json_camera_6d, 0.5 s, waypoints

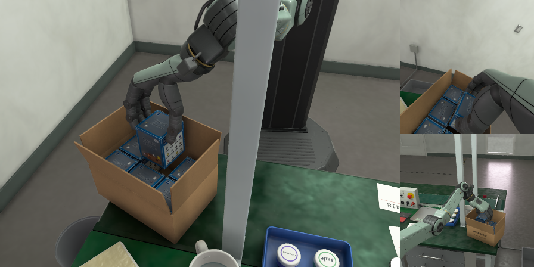R -95 -12 647, -13 87 48, -84 -35 41, 65, tips 19 12 148, 27 97 150, 5 96 150, -16 95 146. Camera 606, -1 -75 -66
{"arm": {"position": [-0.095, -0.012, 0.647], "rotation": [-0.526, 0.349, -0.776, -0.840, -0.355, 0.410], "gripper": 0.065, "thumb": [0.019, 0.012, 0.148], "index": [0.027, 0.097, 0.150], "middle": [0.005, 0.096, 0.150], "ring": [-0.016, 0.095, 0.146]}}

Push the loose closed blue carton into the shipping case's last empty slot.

{"arm": {"position": [-0.094, 0.024, 0.677], "rotation": [-0.518, 0.350, -0.780, -0.845, -0.350, 0.404], "gripper": 0.051, "thumb": [0.020, 0.023, 0.148], "index": [0.027, 0.091, 0.150], "middle": [0.005, 0.093, 0.149], "ring": [-0.016, 0.094, 0.145]}}
